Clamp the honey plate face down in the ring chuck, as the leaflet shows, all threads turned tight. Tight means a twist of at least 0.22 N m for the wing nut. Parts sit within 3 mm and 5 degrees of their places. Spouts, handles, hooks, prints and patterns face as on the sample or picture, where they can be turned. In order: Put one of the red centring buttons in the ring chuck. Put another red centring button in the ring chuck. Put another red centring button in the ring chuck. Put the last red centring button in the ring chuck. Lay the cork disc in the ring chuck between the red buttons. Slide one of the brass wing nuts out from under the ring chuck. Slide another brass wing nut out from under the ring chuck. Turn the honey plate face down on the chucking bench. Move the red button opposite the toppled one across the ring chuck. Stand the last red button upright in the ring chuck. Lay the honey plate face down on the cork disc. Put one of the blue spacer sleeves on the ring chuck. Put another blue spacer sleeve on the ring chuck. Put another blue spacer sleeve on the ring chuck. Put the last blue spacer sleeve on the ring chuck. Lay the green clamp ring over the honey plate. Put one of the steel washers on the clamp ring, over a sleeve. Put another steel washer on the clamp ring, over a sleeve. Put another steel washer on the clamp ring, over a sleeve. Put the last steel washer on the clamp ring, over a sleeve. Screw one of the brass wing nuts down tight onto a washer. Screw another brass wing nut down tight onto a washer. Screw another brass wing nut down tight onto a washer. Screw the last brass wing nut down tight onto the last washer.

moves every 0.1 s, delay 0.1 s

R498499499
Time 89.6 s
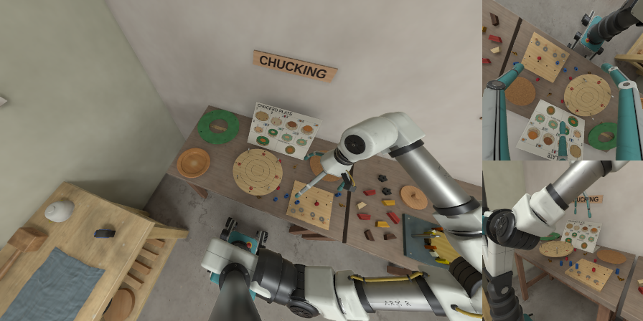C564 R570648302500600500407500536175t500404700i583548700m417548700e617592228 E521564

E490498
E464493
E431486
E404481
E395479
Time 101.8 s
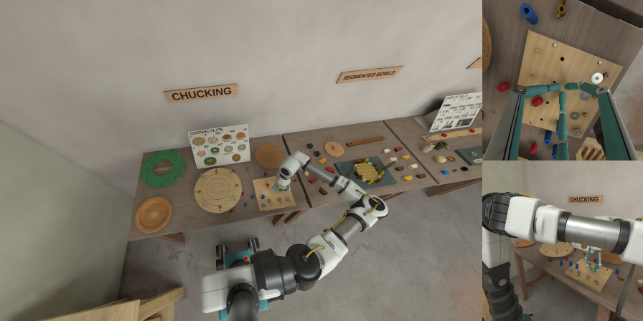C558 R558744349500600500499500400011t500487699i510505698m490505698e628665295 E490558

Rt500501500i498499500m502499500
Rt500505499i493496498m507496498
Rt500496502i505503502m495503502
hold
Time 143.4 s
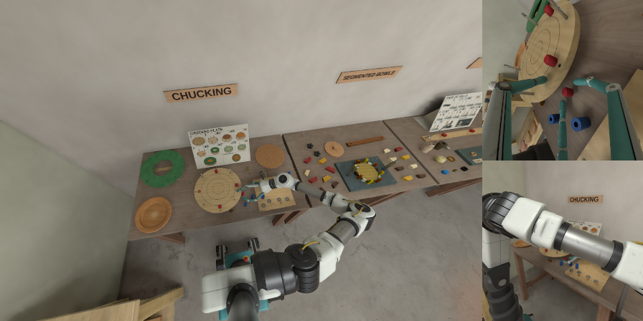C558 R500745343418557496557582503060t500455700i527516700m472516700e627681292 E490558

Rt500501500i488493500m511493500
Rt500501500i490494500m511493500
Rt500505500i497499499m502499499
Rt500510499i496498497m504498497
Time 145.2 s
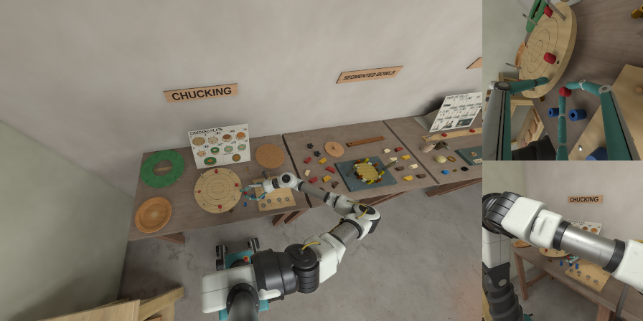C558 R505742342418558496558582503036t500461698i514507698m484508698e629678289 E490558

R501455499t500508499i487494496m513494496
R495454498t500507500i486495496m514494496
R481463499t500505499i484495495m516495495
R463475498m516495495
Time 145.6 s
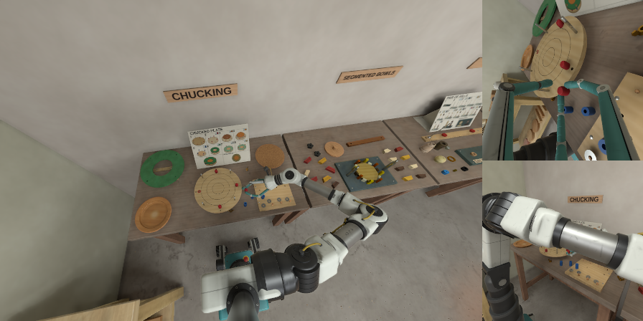C558 R505729343419558496558582503026t500470697i513502698m485504698e631673288 E490558

R448488499e478512533
R439494499e472516539
R435497499e467515543
R434498498e463514544
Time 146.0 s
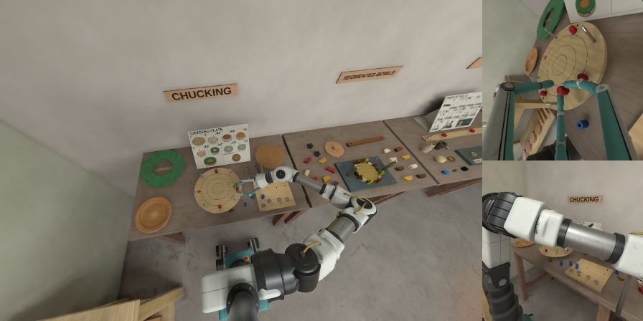C558 R490725342419558496558582503024t500473697i513501697m485503698e625676296 E490558

R433499499500500500500e460511544
R434499498
R434499499
R434499498
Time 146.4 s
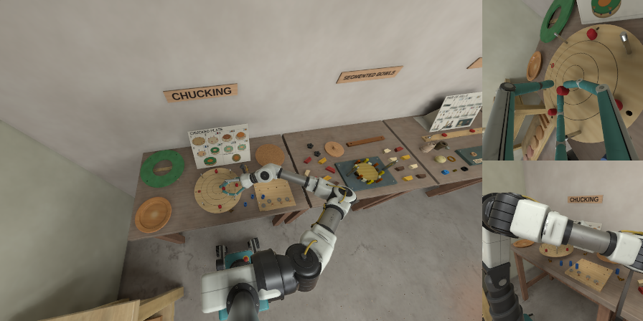C558 R470725342419558495558582503024t500473697i513501697m485503698e613679311 E490558

R434499498
R434498498
R436499498
R440499498e450500527
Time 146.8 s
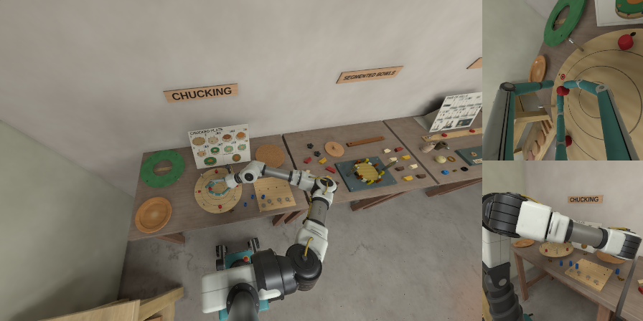C558 R450725342419558495558582503024t500473697i513501697m485503698e597681323 E490558

R450499498e458499521
R462498498e469498515
R477499498e482500508
Re492500503
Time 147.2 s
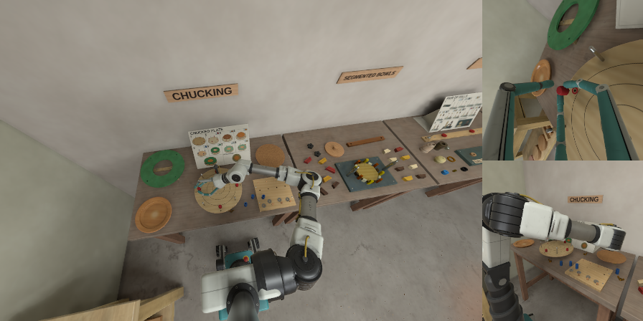C558 R435725342419558495558582503024t500473697i513501697m485503698e583681331 E490558

hold
hold
hold
hold
hold
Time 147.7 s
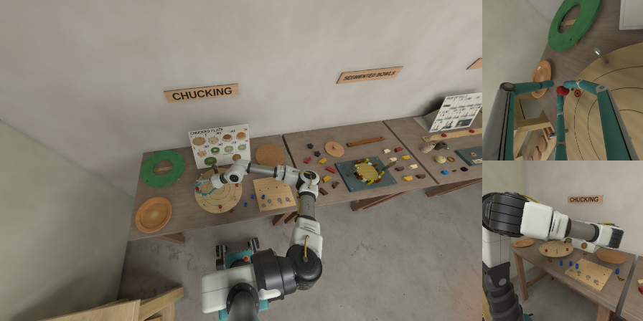C558 R433725342418558496558582503024t500473697i513501697m485503698e580681332 E490558

hold
hold
hold
hold
R499499499
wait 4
R500506500498500497500
R501513500497500494500
R501517500496500493500
R500517500
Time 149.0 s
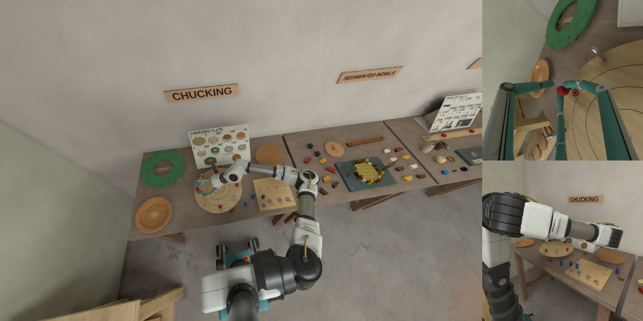C558 R434728342420560494560580501024t500473697i513501697m485503698e579681333 E490558

R500512500
hold
hold
hold
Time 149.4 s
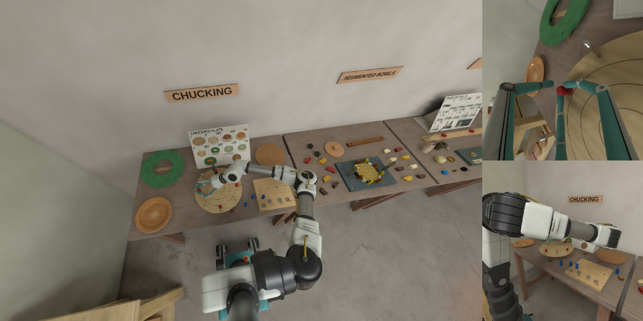C558 R434732342422563493563578500024t500473697i513501697m485503698e578682333 E490558

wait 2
R499500498
R499502498
R499504498500500499500
R499505499
R499504499
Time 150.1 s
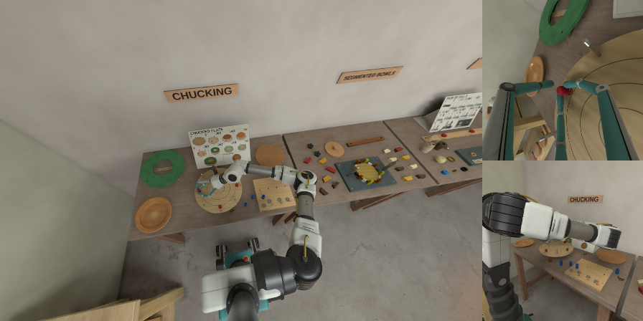C558 R434733342422563493563578500024t500473697i513501697m485503698e578682333 E490558

hold
hold
hold
hold
R499499499501500500500i485497495
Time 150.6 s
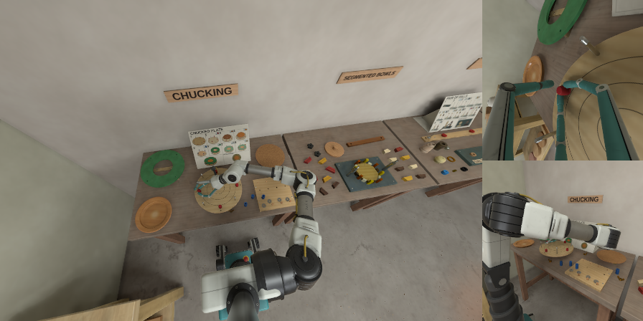C558 R434734342423563493563577500024t500473697i513501697m485503698e577683333 E490558

Rt500500501i491501497m510500497
R499498499t500499502i503508500m499507500
R499497499t500499503i511512502m491511502
R500496499i512513502m490511502
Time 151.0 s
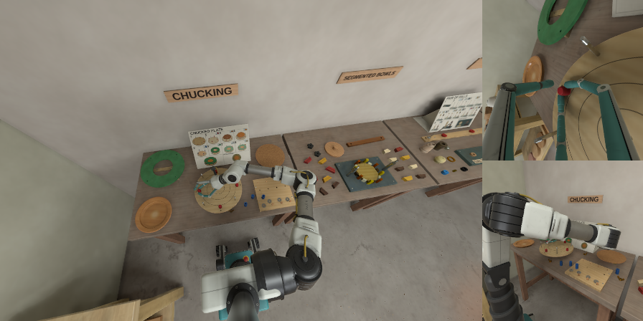C558 R434734342423563494563577500028t500472698i515505698m484506698e577682333 E490558

R500496498m491507501
R500495498
R499496498m498501500
R499496499i502503501m500499500
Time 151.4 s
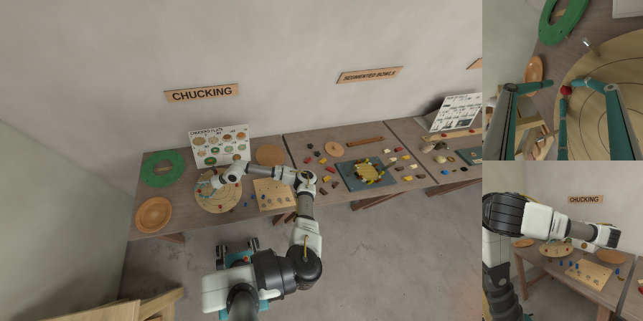C558 R434733342423563494563577500045t500471700i525514699m475515699e578682333 E490558

Ri501501500
Ri499499500
hold
hold
R499489498
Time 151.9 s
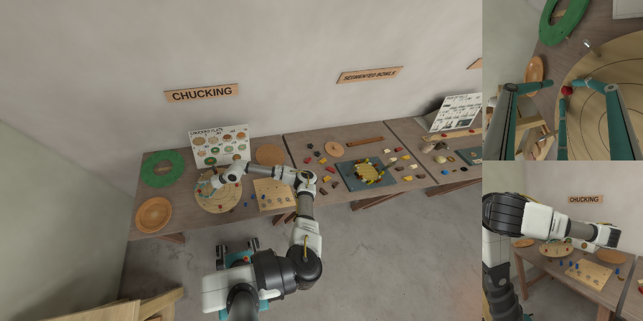C558 R434732342423563494563577500045t500471700i525514699m475514699e578681333 E490558

R501479499499500500500
R509470503493503498500
R521469509485507497500
R535475516476512494500
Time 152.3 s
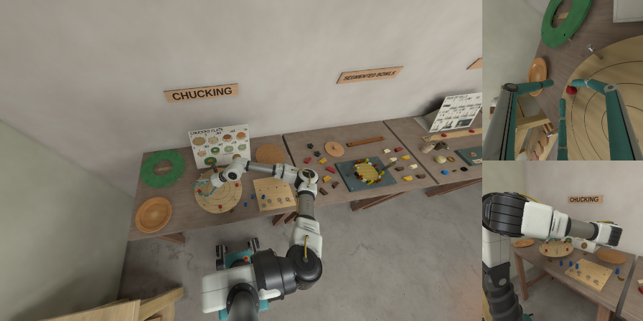C558 R435726343423564493564577497045t500471700i525514699m475514699e578679333 E490558

R547482521468515493500
R553487524464517492500e529494489
R556490524461517492500e529495488
R557490525461518492500
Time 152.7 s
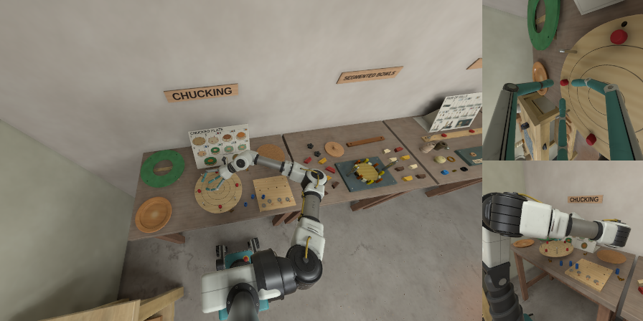C558 R450721349426565483566565462045t500471700i525514699m475514699e586676331 E490558

R557491525461518492500
R558491525461518492500
R558492525461518492500
R558492524460518492500
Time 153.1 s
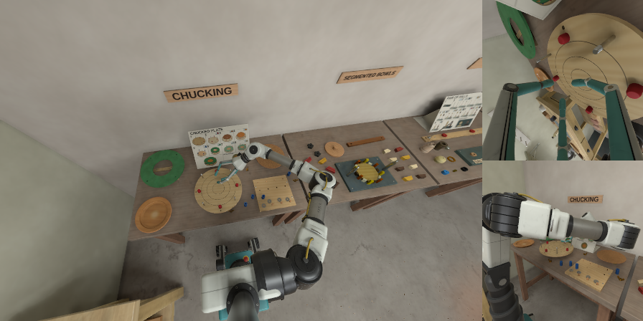C558 R468718356427562470559535427045t500471700i525514699m475514699e594674327 E490558

R558492525461518491500
R557493524461518491500
R557496524461518491500
R556509523462518492500
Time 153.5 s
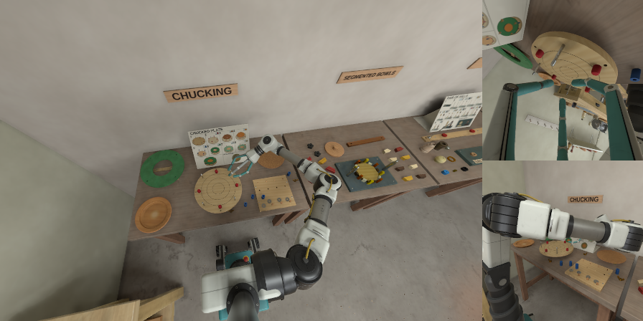C558 R486715364425553460544494410045t500471700i525514699m475514699e598674324 E490558

R553523521465516492500
R540540515473512494500
R524551509483507496500e489521500
R510549503492504498500
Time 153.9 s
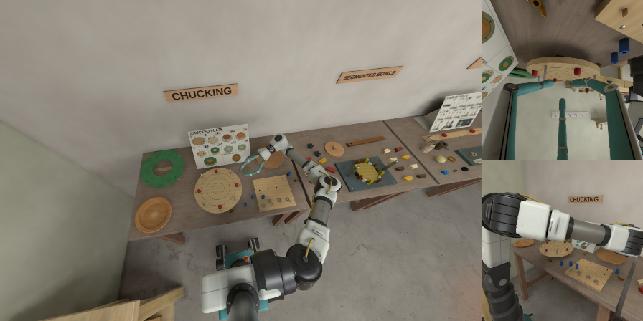C558 R502722370422543455527459413045t500471700i525514699m475514699e599677323 E490558

R503539500
R500524499
hold
hold
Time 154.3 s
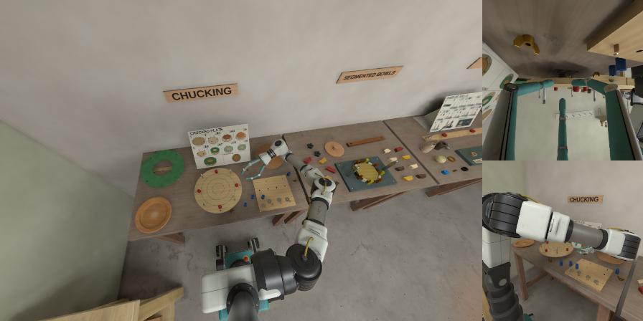C558 R503734371421542455525455414045t500471700i525514699m475514699e597682323 E490558

hold
R499499498
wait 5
R505493501503499500500t500505500i496497500m504498500
R512488504508498500500
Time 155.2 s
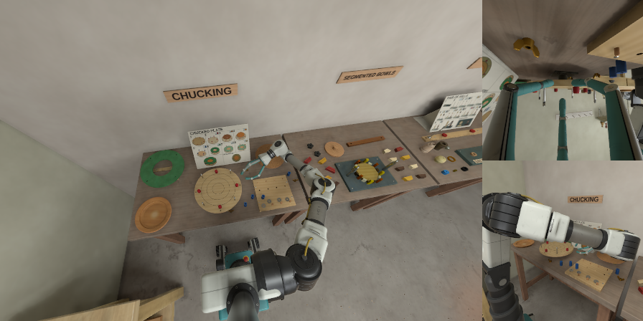C558 R503735370421542455525455414045t500471700i525514699m475514699e596683323 E490558

R526486509517496501500t500505500i496498500m504498500
R539490514526495501500t500505500i496498500m504498500
R550493518533493502500i496498500m504498500
R557495521537492502500t500501500i499500500m501500500
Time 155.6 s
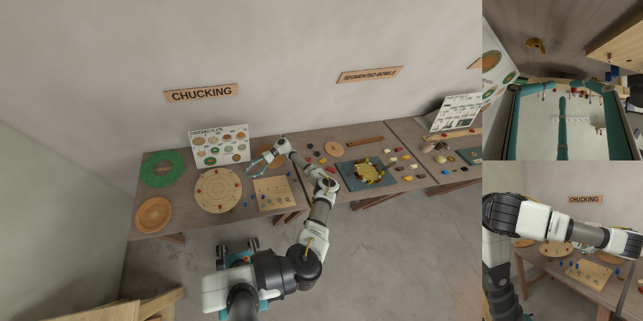C558 R510733373422548459528468410033t500478700i520511699m479512699e601680321 E490558

R560496521539492502500t500508497i491495497m509495497
R561497521540492501500t500501500i499500500m502499500
R562498521540492501500t500505499i494496499m506496499
R561498521540492501500t500496502i504502502m497502502e529491472
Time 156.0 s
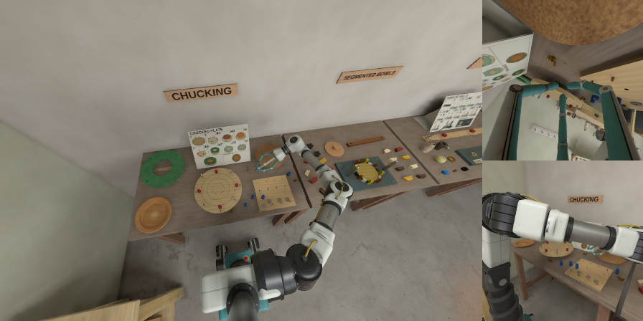C558 R528732381424560475536507407019t500484698i513508698m486508698e610675314 E490558

R561498522541492502500m498501501
R561498521541492502500t500497501
R562499521541492502500i501501500
R562499521540492501500
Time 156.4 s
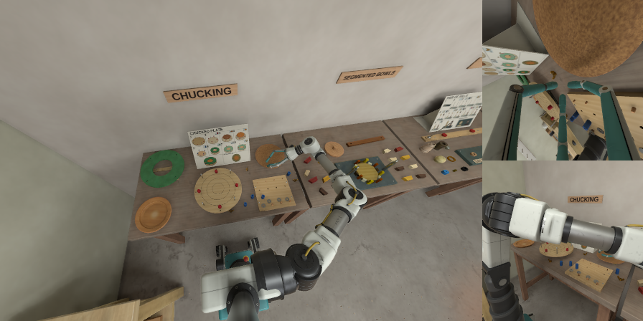C558 R547733390424564496543546422025t500481700i517510700m484509699e620673305 E490558

R562501522540492501500
R561503521540492501500
R557509520538492501500
R550515517533493501500
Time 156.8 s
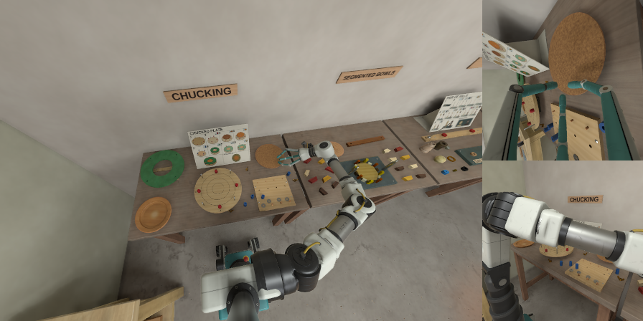C558 R567733399422560516547574453025t500481700i517510699m484509699e625675297 E490558

R535519512524495501500
R521520507515497500500
R509515502
hold
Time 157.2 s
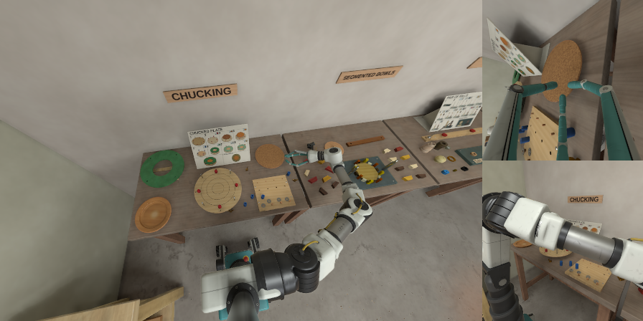C558 R580738405419552528548585480025t500481700i517510699m484509699e623681296 E490558

hold
hold
hold
hold
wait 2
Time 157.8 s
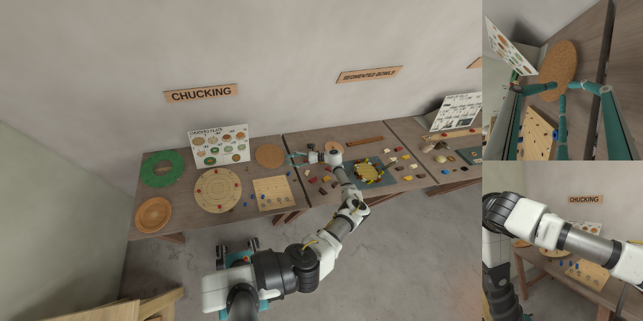C558 R581741405420552529549585482025t500481700i517510699m484509699e623682296 E490558

R498506499
R498513499
R497520499500501501500
R496519499
R490514501e492508507
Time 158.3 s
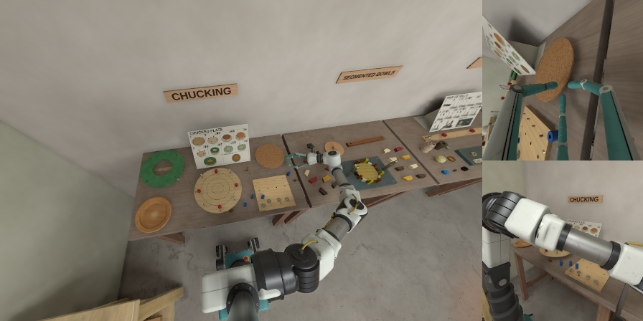C558 R580745405419552529548586482025t500481700i517510699m484509699e622684297 E490558

R484507503
R480501505
R480499506
R485498504
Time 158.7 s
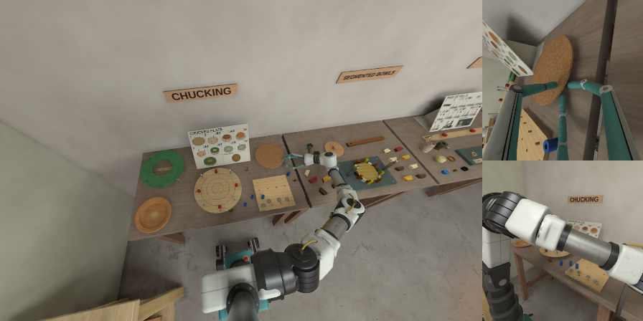C558 R576748407419551530548586482025t500481700i517510699m484509699e620685298 E490558

hold
hold
Rt500504500i498498500m502499500
Rt500506500i496497500m504497500
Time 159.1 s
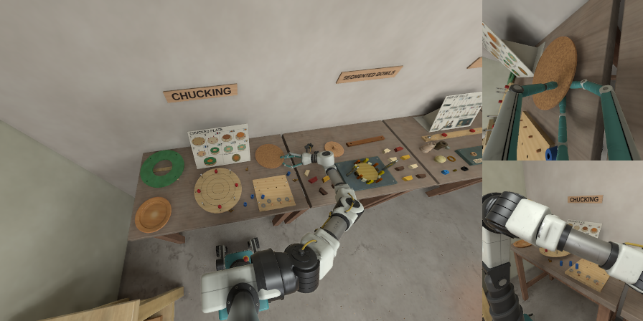C558 R573748408419551530548586482025t500481700i517510699m484509699e620685299 E490558

Rt500506500
Rt500506500i496498500m504497500
Rt500506500i496498500m504497500
Rt500501500i496498500m505497500
Rt500500499i495497500m505497499
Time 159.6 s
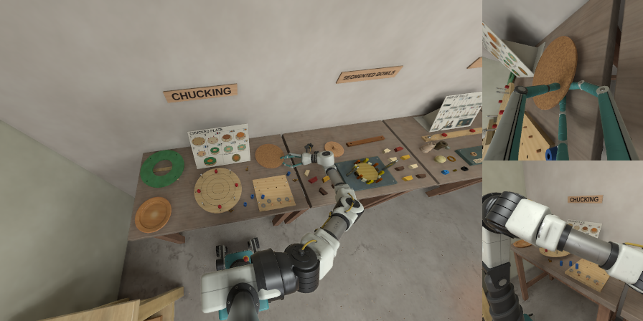C558 R573748408419551530548586482014t500488700i512507700m488507700e620685299 E490558

Ri495497500m506496499
Ri495497499m506496499
Ri495496499
Ri495496499m505496499
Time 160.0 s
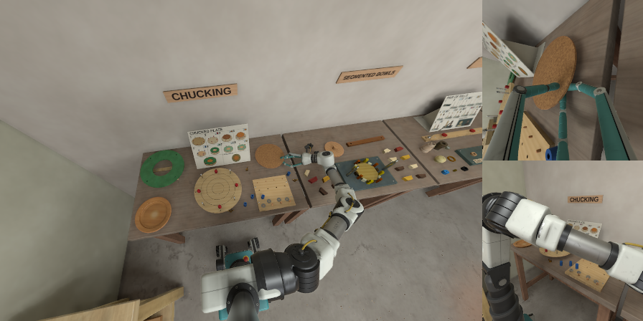C558 R573748408419551530548586482009t500486700i507505700m492505700e620685299 E490558

Rt500507498i493495497m507495497
Rt500509497i491494496m509494496
Rt500510497m509494496
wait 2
R500492498502500504500
R500485498504500508500
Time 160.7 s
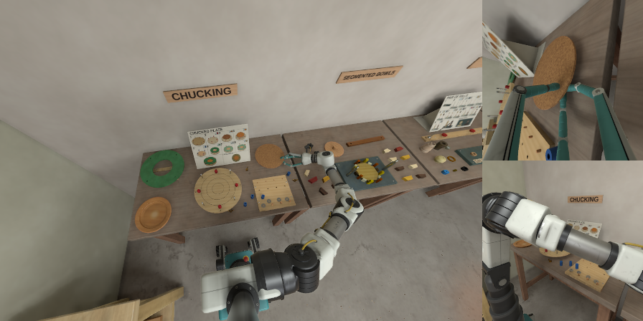C558 R573748408419551530548586482005t500487699i505504700m495504700e620685299 E490558

R500479498505500512500
R500474498506500513500
R500470498505499512500i491494496m509494496
R500465498504499511500t500509497i489493495m510493495
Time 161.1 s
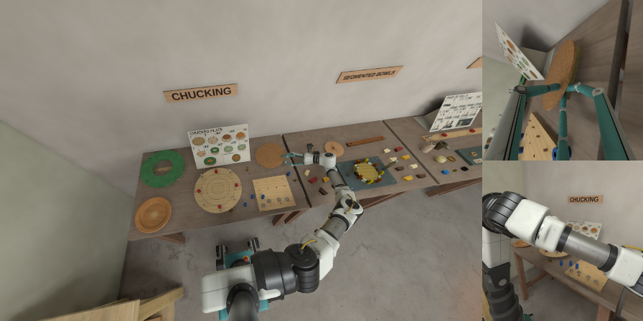C558 R573741408414539532537592487003t500488699i505503699m496504699e620687298 E490558

R498462495503499510500t500510497i488493495m511492495
R495460492503499509500t500511496i486493494m512492494
R489458484503498508500t500512496i485492494m514491494
R483457476503496507500t500513495i484491493m515490493
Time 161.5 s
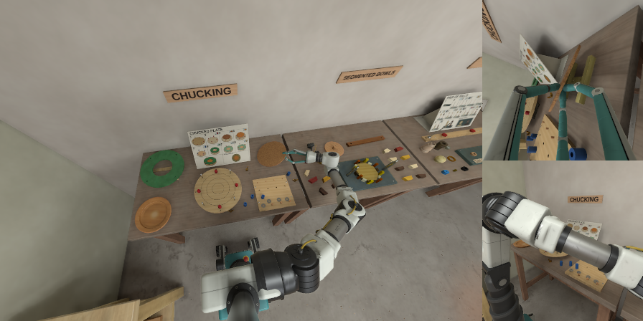C558 R572729407410529532527596490002t500488699i504502699m496503699e621687296 E490558

R477456466502494506500t500515494i483490492m517490492
R471456460502493505500t500516494i482490491m518489491
R465458457501491505500i480489490m519488490
R459463456501491504500t500517494i479488490m520488490
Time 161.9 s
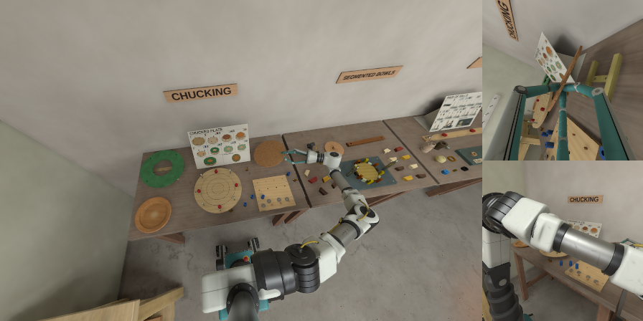C558 R565716397407523528522597494001t500489699i504502699m496503699e628681288 E490558

R452470457501490504500t500518493i478487489m522487489
R446479459501490503500t500520492i477487488m523486488e508487490
R441487463501489503500i475486487m524485487e502496497
R438495466500490502500t500521491i474485486m525485486
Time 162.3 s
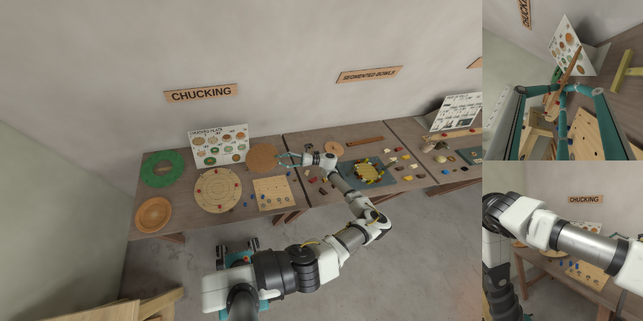C558 R550707383403519518519598497001t500489699i504502699m496503699e632675282 E490558

R436500468500490501500t500522490i473485485m527484485
R435504469500490500500t500523490i472484484
R435505470500490500500t500524490i471483483m529482484
R435505471500490500500t500525490i469482483m530482483
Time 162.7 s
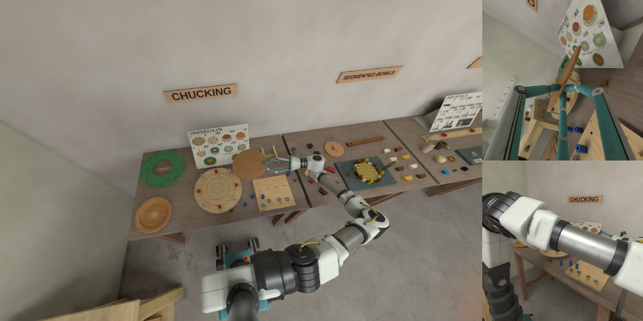C558 R531707373402518507518598499000t500490698i504503699m497503698e632676283 E490558

R435504471500490500500t500526489i468481482m531481482
R435504470500490500500i467481480m532480480
R434505470500490500500t500527488i466480480m533479480e482519521
R435505471500490500500t500528487i465480479m534479479e480519523
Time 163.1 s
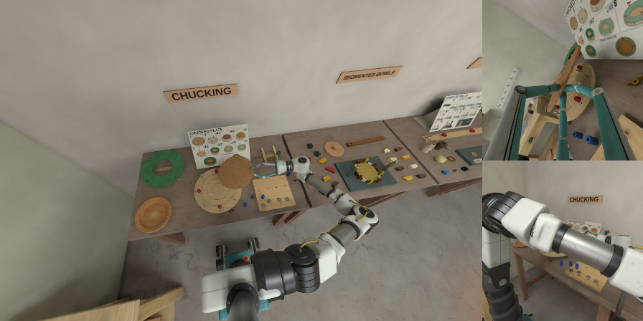C558 R511709363402518497518598501000t500490698i504502699m497503698e628682288 E490558

R438504472500491500500e479518523
R443504474500491500500e479518522
R453503478500493500500
R465502484500495500500
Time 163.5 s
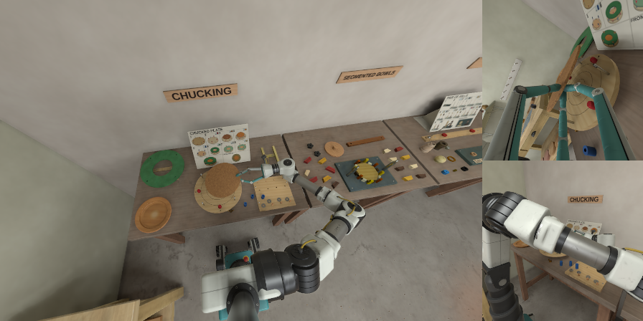C558 R492711354403518487518598502000t500490698i504503699m497503698e622688295 E490558

R479501490
R489499494
hold
hold
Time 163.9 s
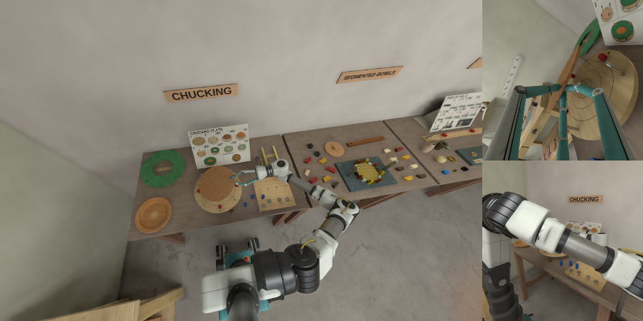C558 R485711351403518483518598503000t500490698i504503699m497503698e618690299 E490558

hold
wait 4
R500508499501500497500
R500517499502500495500
R500524500502501493500
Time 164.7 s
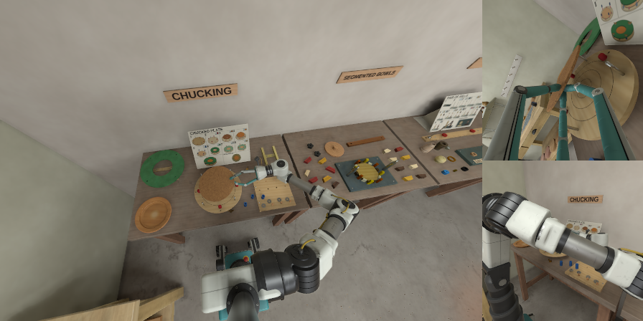C558 R485712351403519484519598503000t500490698i504503699m497503698e618690299 E490558

R498524499
R497522499501501496500
R496519498
R496513498
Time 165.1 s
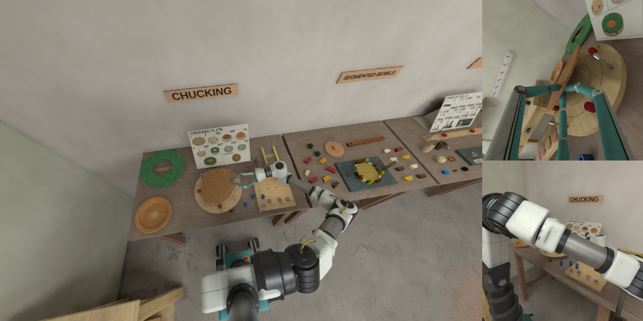C558 R485720351404525485525597504000t500490698i504503699m497503698e617691299 E490558

R497507498
hold
hold
hold
